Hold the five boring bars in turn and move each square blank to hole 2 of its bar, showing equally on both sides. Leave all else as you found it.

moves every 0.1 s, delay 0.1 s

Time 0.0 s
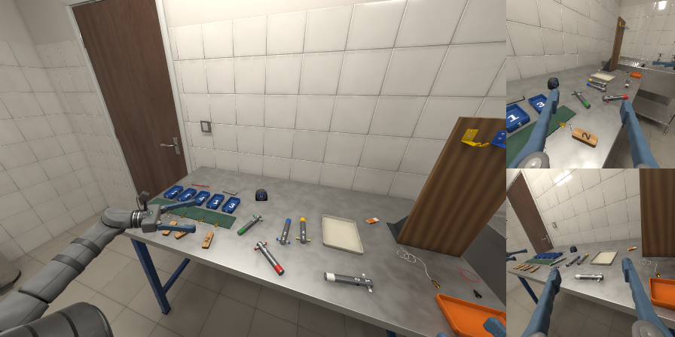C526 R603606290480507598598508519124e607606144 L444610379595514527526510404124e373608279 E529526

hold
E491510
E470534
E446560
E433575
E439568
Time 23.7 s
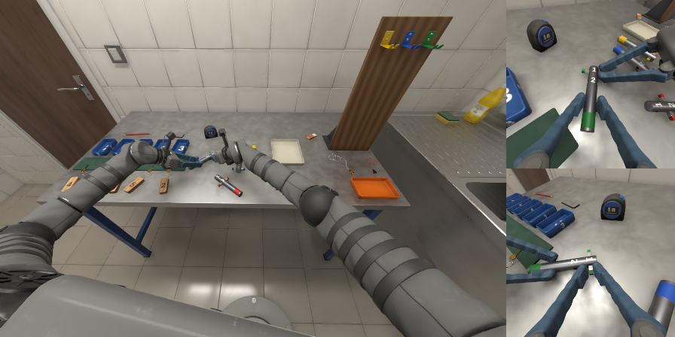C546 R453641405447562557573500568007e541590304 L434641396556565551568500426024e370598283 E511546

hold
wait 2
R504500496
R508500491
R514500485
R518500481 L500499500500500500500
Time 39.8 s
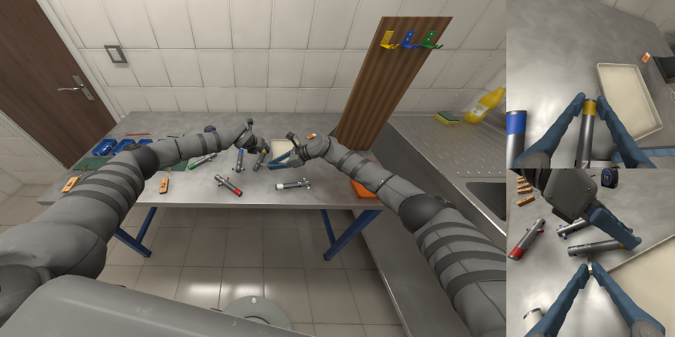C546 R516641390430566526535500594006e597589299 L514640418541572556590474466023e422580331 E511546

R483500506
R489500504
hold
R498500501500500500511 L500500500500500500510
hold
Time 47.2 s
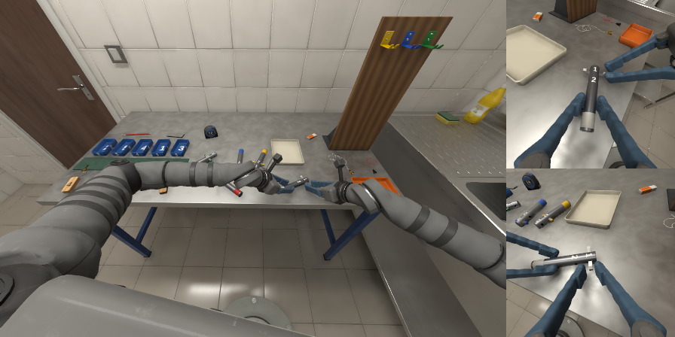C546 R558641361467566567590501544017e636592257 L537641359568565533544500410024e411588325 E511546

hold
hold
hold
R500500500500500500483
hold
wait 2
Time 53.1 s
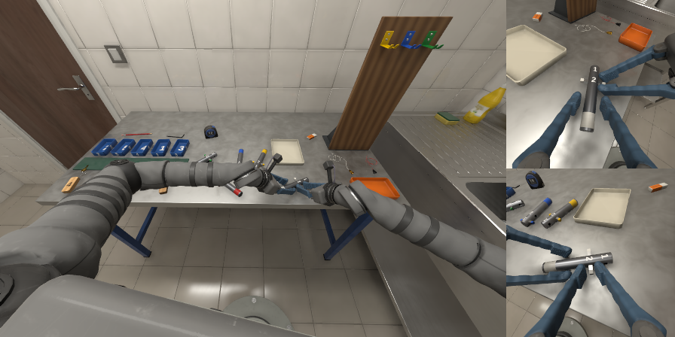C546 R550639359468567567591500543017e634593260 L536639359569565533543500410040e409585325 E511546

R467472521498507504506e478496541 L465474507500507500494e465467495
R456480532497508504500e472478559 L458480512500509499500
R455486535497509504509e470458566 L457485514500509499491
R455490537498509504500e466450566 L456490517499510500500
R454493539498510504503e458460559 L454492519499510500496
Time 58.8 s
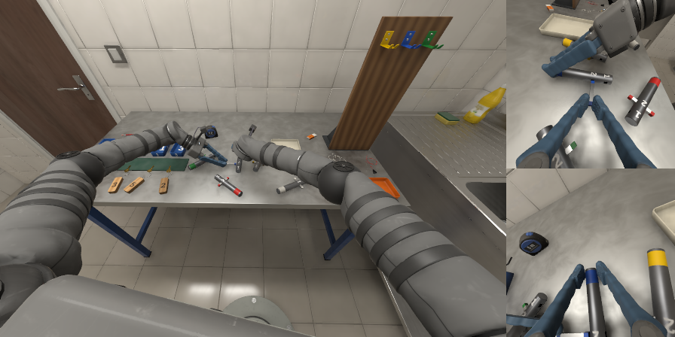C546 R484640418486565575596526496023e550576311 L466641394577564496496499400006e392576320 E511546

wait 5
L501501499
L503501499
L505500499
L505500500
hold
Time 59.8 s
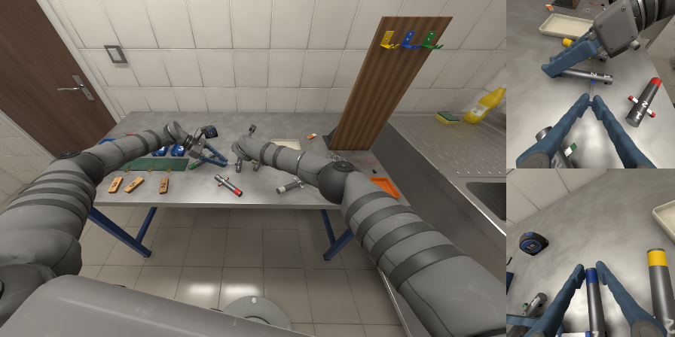C546 R484640418486565575596526496023e550576311 L467642394577564497496499400006e392576320 E511546

hold
hold
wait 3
L508500499
L517500499
L524500499
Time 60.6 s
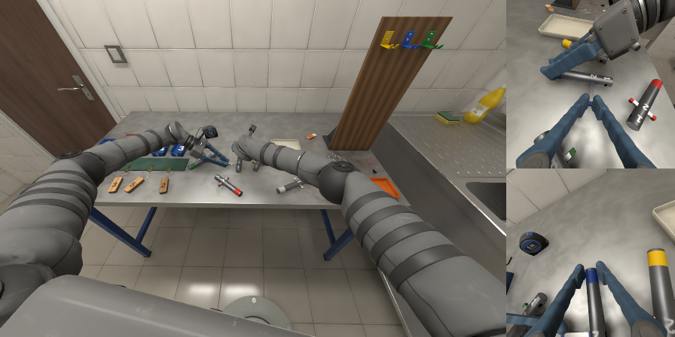C546 R484640418486565575596526496023e550576311 L470642393577564496496499400006e393577320 E511546

L524500499
L518500499
L511500499
hold
R500500500500500500510 L502500500500499500511
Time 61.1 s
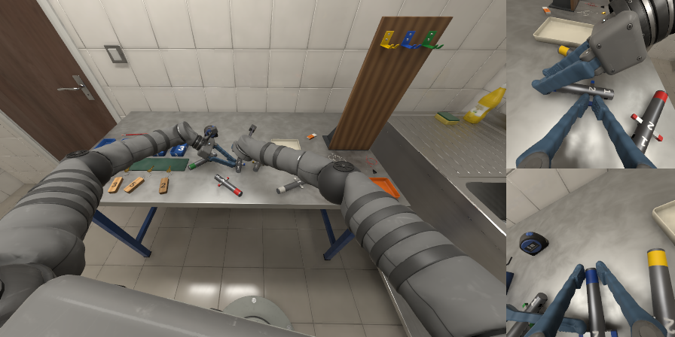C546 R484640418485565575596526496023e550576311 L477642393577564497496500400006e396577321 E511546

hold
L500500500
hold
hold
hold
R501490496e508488504 L496489500
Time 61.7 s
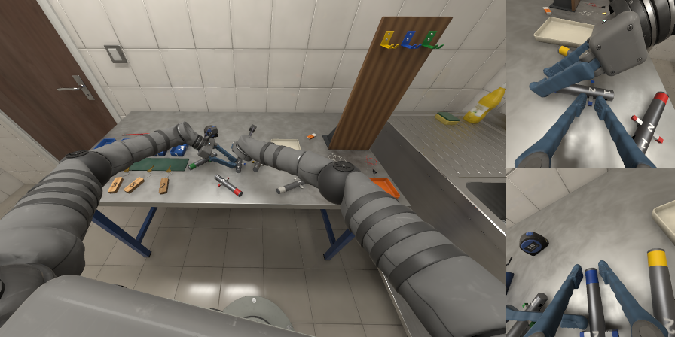C546 R484640418485565575596526496033e550576311 L477642393577564497497500400018e395577321 E511546

R502479492e515477507 L491478500
R503469487e523469508 L485466501
R503465483499500500520 L481461501500500500532
R504463480 L477459501
R504463478499500500527 L477461501500501499540
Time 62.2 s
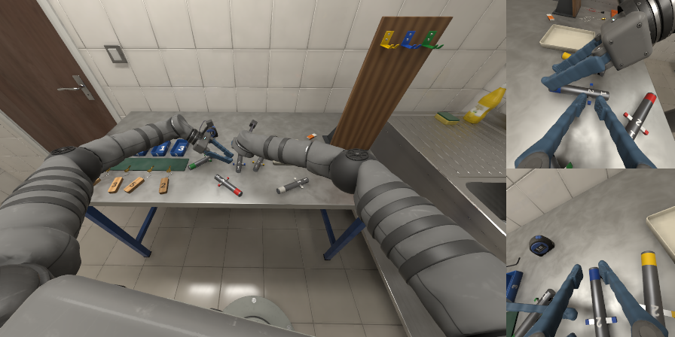C546 R485629413485565575596526496033e559565314 L472630394577564498497500400018e390571319 E511546

R503470483 L482469500500501499540
R502480490 L490479500500501500540
R501490496 L495489500
hold
hold
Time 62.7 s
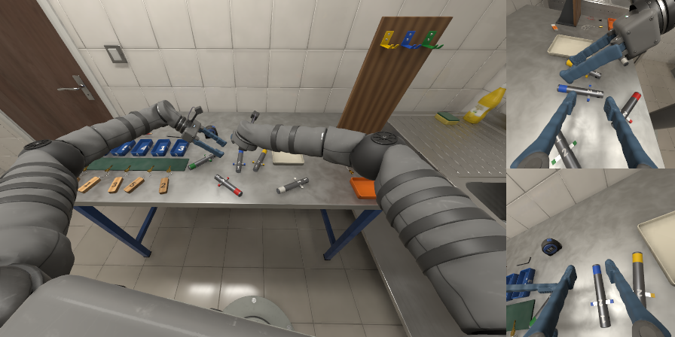C546 R486619408485565574596526496060e564558314 L466619394577564497496500400060e387566318 E511546

hold
hold
hold
hold
hold
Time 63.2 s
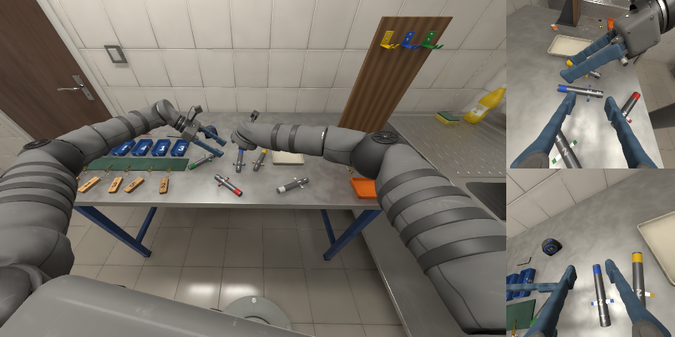C546 R486619408485565574596526496060e564558314 L466619394577564497496500400060e387566318 E511546

hold
hold
hold
hold
hold
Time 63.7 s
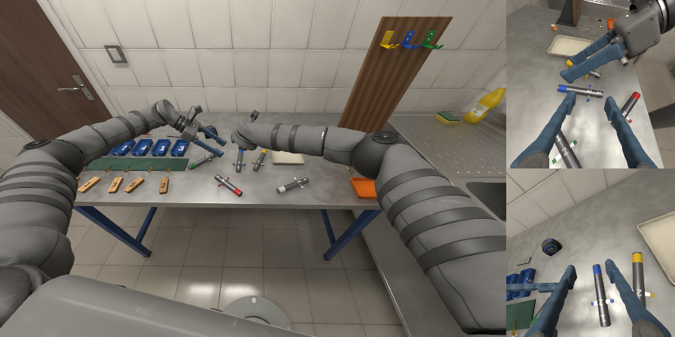C546 R486619408485565574596526496060e564558314 L466619394577564497496500400060e387566318 E511546

done
